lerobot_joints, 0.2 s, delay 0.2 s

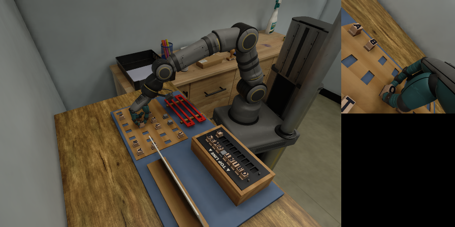R joints 2 17 6 92 6 34 -12, 573 55 43, 0 0 -100, 98 19 0, 1, tips 18 26 104, 18 51 105, 4 28 69. Torso joints 381. Base. Camera 601 609 550, -19 -73 -65, -96 27 -1
{"j1.pos": 2.3, "j2.pos": 17.0, "j3.pos": 6.2, "j4.pos": 92.3, "j5.pos": 5.6, "j6.pos": 34.5, "j7.pos": -11.7, "grip.pos": 1, "thumb_x.pos": 18.1, "thumb_y.pos": 25.9, "thumb_z.pos": 104.2, "index_x.pos": 18.1, "index_y.pos": 50.8, "index_z.pos": 105.0, "middle_x.pos": 4.5, "middle_y.pos": 28.1, "middle_z.pos": 69.1, "t1.pos": 380.6, "forward.pos": 0.0, "left.pos": 0.0, "turn_left.pos": 0.0}

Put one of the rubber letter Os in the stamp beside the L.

{"j1.pos": -3.2, "j2.pos": 6.1, "j3.pos": 6.2, "j4.pos": 97.4, "j5.pos": -0.8, "j6.pos": 38.6, "j7.pos": -1.9, "grip.pos": 0, "thumb_x.pos": 17.9, "thumb_y.pos": 30.2, "thumb_z.pos": 103.0, "index_x.pos": 17.7, "index_y.pos": 46.8, "index_z.pos": 103.7, "middle_x.pos": 4.5, "middle_y.pos": 28.2, "middle_z.pos": 69.1, "t1.pos": 380.6, "forward.pos": -0.1, "left.pos": 0.0, "turn_left.pos": 0.0}
